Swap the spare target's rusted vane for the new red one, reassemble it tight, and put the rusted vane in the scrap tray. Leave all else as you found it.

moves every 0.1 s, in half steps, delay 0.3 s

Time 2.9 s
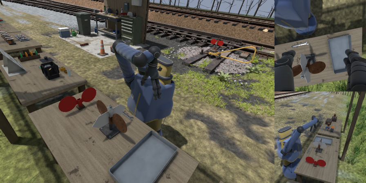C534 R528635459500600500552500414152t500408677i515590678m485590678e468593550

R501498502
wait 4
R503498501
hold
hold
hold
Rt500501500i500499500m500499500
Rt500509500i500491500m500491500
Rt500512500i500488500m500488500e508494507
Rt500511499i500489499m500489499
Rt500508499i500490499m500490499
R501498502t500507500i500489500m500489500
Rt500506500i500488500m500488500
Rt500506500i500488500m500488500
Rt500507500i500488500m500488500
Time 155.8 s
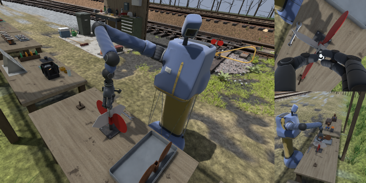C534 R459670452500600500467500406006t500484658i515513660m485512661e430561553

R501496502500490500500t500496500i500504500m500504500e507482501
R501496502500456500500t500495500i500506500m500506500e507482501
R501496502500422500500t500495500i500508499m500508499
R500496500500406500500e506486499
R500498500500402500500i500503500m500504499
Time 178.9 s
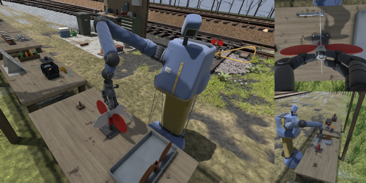C534 R459671452500600500572500430022t500477659i515522660m485522660e435550552

R504498498501402502500e510482493
R504496496501402502500
R504496498500400500500e513478494
R504498498500398500500
R504498498500398500500e515478495
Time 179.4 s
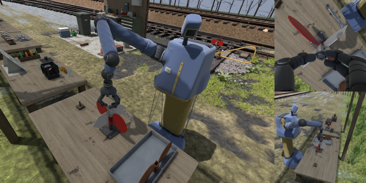C534 R458671451500600501599500510022t500477659i515522660m485522660e436547552

R505498497500398500500
R504496500500398500500
R504496500500400500500e515478495
R504498500500398500500
R506496499498398501500
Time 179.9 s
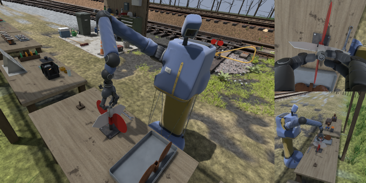C534 R459671451500600501551499586022t500477659i515522660m485522660e441541550

R506496499498398501500e517476494
R505498502500400500500
R507496501500400500500
R505496502500398500500e521478492
R504498503500398500500
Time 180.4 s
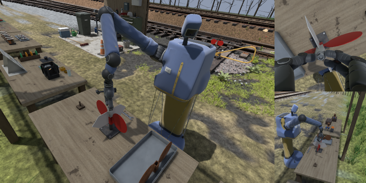C534 R459671451500600500461500592022t500477659i515522660m485522660e446534548

R504498503500400500500
R504496503500398500500e523476488
R504498503500410500500t500505500i500495500m500495500
R504500503500448500500e503498496
R503502501500482500500i500495500m500495500e485516501
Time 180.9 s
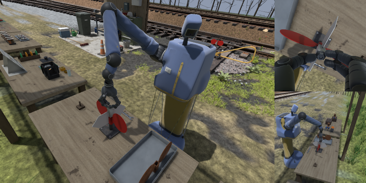C534 R460671451500600500403500524022t500477659i515522660m485522660e451527546

Rt500503500i500495500m500494500
Rt500503500i500495500m500495500
Rt500498500i500495500m500495500
Ri500495500m500494500
Ri500500499
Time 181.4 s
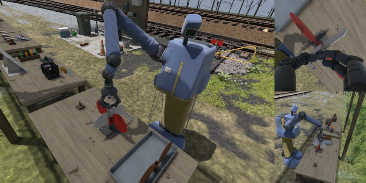C534 R460672451501600500400501491011t500482659i515515660m485515661e453526545

Rt500501499i500499499m500497499
Rt500504498i500498498m500498498
Rt500506497i500495498m500497497
R504498500501512502500t500506497i500494497m500495496e484518504
R504498500500550500500m500495497
R504498498500586500500i500493497m500494496
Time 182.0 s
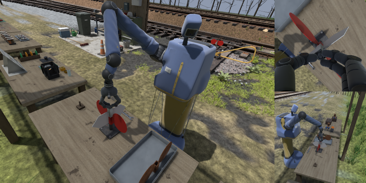C534 R459672451501600500400501492008t500481658i515513660m485511661e453526546

R502498499500600500500t500504499
R502498499498602501500m500493497
R501498497498602501500e476532505
R501498497500602500500m500494497
R501500497500602500500
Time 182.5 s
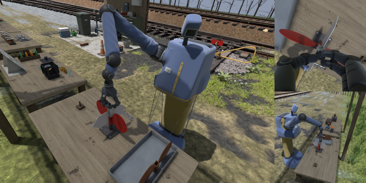C534 R460672451500600501409500541006t500483657i515512660m485512660e447532547

R499500498500604500500e481530503
R499500498500604500500
R499500498500602500500
R497500499500602500500e481530503
R497500499500602500500
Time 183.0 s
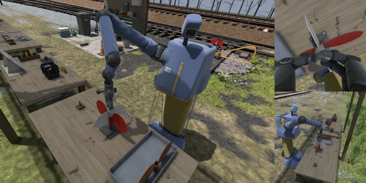C534 R459671451500600500479500598006t500483658i515512661m485511661e442539550

R498500501500602500500
R498500501500602500500e484528504
R496500502500604500500
R496500502500602500500e485526505
R497500504500600500500
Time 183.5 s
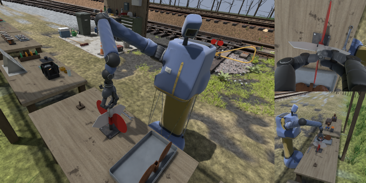C534 R459672451500600500566500575006t500483658i515512661m485512661e437546551

R499500503500600500500e487524504
R500500504500598500500
R500500504500598500500
R500500504500598500500e488524504
R500500504500598500500
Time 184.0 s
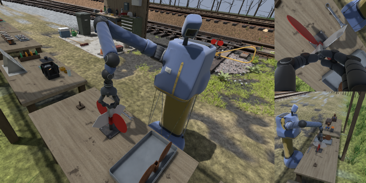C534 R459672451500600500600500492006t500484658i515512661m485512661e434551552

R502500504500598500500e489522501
R502500504500598500500
R502500504500598500500e491522500
R502500504500598500500
R504500503500598500500e491522500
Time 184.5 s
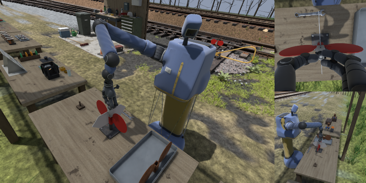C534 R459672452500600500557500418006t500484658i515512661m485512661e431557553

R504500503500598500500
R504500503500598500500t500503499i500493495m500492495e491522500
R504500503500596500500
R504500503500568500500
R504498503500530500500e496508502
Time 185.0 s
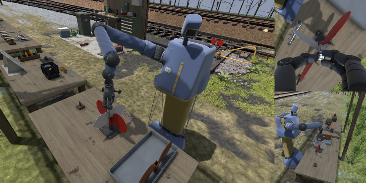C534 R459672452500600500470500404006t500484658i515512661m485512661e429562553

R502498504
hold
hold
hold
hold
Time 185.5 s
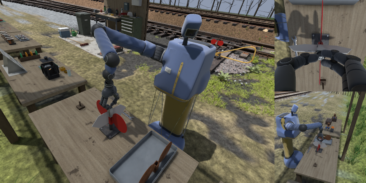C534 R460672452500600500429500430006t500483658i515512660m485513661e429564553

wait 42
Ri500494497m500491494
hold
hold
hold
hold
hold
hold
hold
hold
hold
hold
hold
hold
hold
hold
hold
hold
hold
hold
hold
hold
hold
hold
hold
hold
hold
hold
hold
hold
hold
hold
hold
R503498501
hold
hold
hold
R503498501
hold
Ri500495498m500490494
hold
hold
Rt500502500i500498499m500495497
R504498503t500501500i500501500m500501500e503492501
Rt500498500i500502500m500502500e504488503
Rt500497500i500503500m500503500
Rt500495500i500504500m500504500
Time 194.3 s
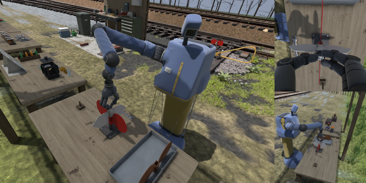C534 R459672451500600500429500429006t500483658i515511660m485512661e429564552

Rt500492500i500510500m500510500
R503498501t500492500i500515500m500511499
Rt500495500i500514500
Ri500506500
Ri500500501
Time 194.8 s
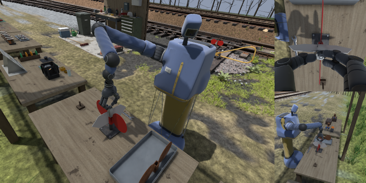C534 R459672452500600500429500429020t500476658i515518660m485520661e429562553

hold
Ri500498500
hold
Re504488500
R503496501e509480500
Re509478500
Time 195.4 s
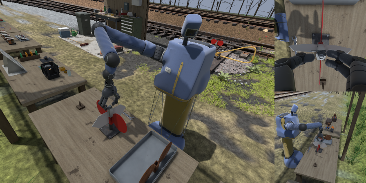C534 R460672452500600500429500429031t500473658i515526660m485526660e429562553

R504488500500498500500e511472504
R504470503500496500500e514464506
R506468508500486500500e511472513
R510476515500474500500e504484518
R512488525500456500500e500490522
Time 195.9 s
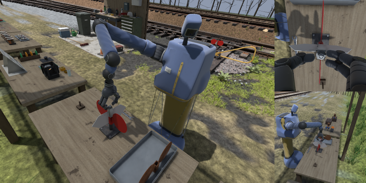C534 R460670452500600500430500429031t500473658i515526660m485526660e432556552

R516488537500436500500e500488531
R521486548500418500500e500484540
R526484556502404499500e501482547
R527484560502396499500e502482548
R527486558503396501500e502484548
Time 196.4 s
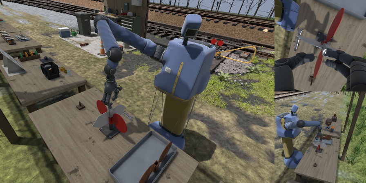C534 R462666458500600500463500407031t500473658i515526660m485526660e434549558

R527488558501398502500e502486548
R527494558502396499500e502490548
R525502559502394499500e499496547
R524512557502398499500e496504542
R523518556502400499500e486522540
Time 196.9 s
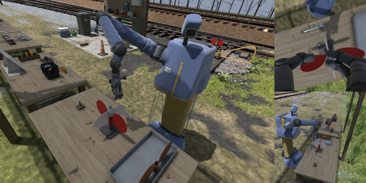C534 R469663474499600500553500415031t500473658i515526660m485526660e435544571

R525524555503400501500
R524530557501398502500
R526530556500398500500e489522541
R526530556502400499500e490520538
R522526549502412499500e492518533
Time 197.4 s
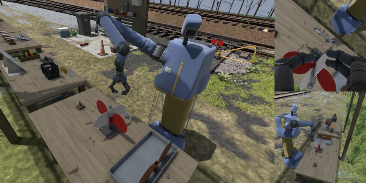C534 R474668489500600500600500493031t500473658i515526660m485526660e433546582

R517522539500428500500e494518528
R513536527500448500500
R511560517500468500500
R507590510502484499500
R502610504e472568461
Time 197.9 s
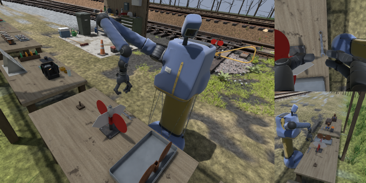C534 R479675502500600500575500566031t500473658i515526660m485526660e431550590

R503618501e472572458
R504614500498500501500e474574461
R504590503e475580481
R503564501e477580498
R503534501e486558507
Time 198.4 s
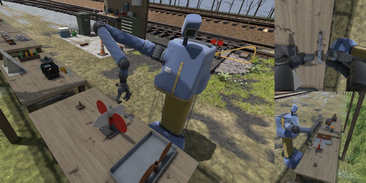C534 R480702504501600501567499574030t500473658i515526660m485526660e425564581

R503512501e492532511
hold
hold
hold
hold
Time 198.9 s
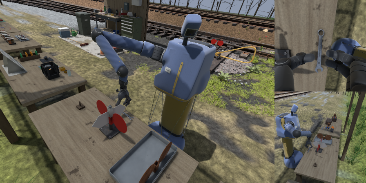C534 R480715504500600500567499574030t500473658i515526660m485526660e421579578

hold
R502518499e494536505
R500538500e486566512
R499556503e486570507
R500558500500498500500
R503550501
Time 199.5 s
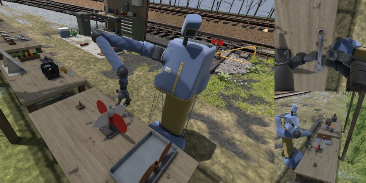C534 R480717504500600500567499574030t500473658i515526660m485526660e420581578

R503536501
R503528501499500503500
R502522499
R503512501
hold
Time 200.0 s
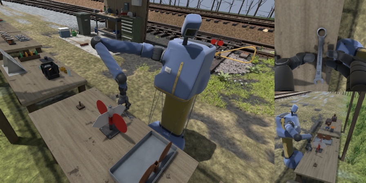C534 R479731504501600501567499574030t500473658i515526660m485526660e418594576

hold
hold
R504498498
R502500499
R502502499
R502504499
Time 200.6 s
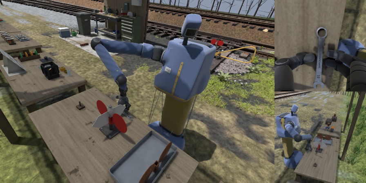C534 R479733504500600500567500574030t500473658i515526660m485526660e418597575

R502504499
R503504501
R503498501
Ri500500501m500500501
hold
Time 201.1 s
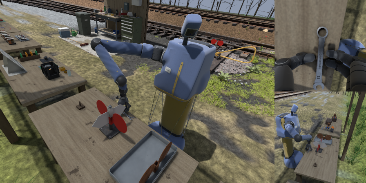C534 R479734504500600500567500574030t500473658i515526660m485526660e418597575

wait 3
R502494499
R502492499498500501500t500504500i500496500m500496500
Rt500505500i500495500m500495500
Ri500495500m500495500
Rt500503500i500495500m500495500
Rt500503500i500495500m500495500
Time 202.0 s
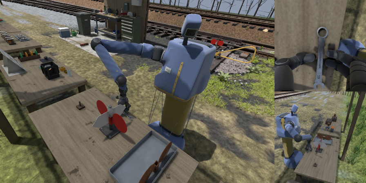C534 R479734504500600500567500574029t500473658i515525660m485525660e418597575

Ri500495500m500495500
Rt500503500i500495500m500495500
Rt500504500i500500499m500495500
Rt500504500i500501500m500495500
Rt500499500i500499500m500499500
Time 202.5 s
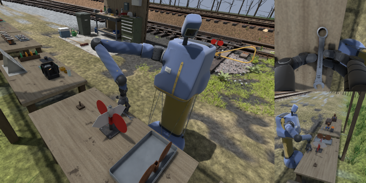C534 R479734504500600500567500574015t500479658i515517660m485517660e418597576

Rt500502498i500496499m500497498
hold
Rt500503498i500496499
Rt500504498i500497499m500497499
hold
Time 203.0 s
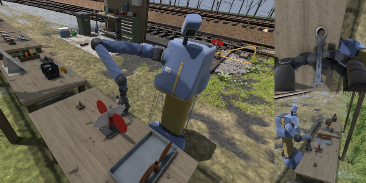C534 R479733504500600500567500574011t500481659i515515660m485515660e418597576

Rt500505498i500497499m500496499
Ri500496498m500496498
Rt500506497i500495498m500495498
hold
hold
Rt500507496i500494497m500494497
hold
Rt500508496m500493497
hold
Rt500509495i500493497m500493496
hold
R503498501t500510494i500492496m500492496
hold
Rt500511494i500491496m500491496
hold
Rt500512493m500490495
hold
Rt500513492i500490495
hold
Rt500514491i500489494m500489494
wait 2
R503490501
R503480501
R504468498
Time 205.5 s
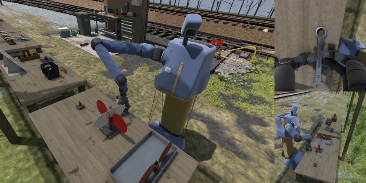C534 R479733504500600500567500574010t500481659i515514660m485514660e418597576

R504456498
R503430501
R503404501e507440537
R502384499e511424541
R503378501e516424541
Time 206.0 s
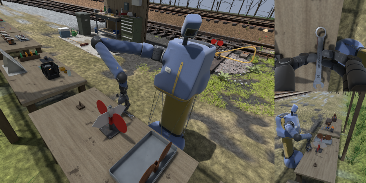C534 R480726504500600500567500574010t500481659i515514660m485514660e418594577

R503376501e519428542
R502376499e519432544
R502374499e522434545
R502376499502502499500e524438544
R498390496502510499500e521448539
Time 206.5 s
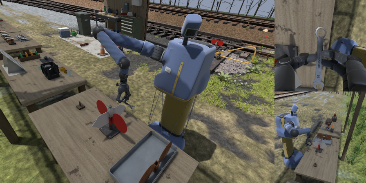C534 R480696504499600499567501574010t500481659i515514660m485514660e422575586

R492408493502520499500e520456531
R486442489502530499500t500515491m500488494e520454522
R482472486500540500500e516464514
R474492484500554500500e506486508
R466496481500566500500e496508506
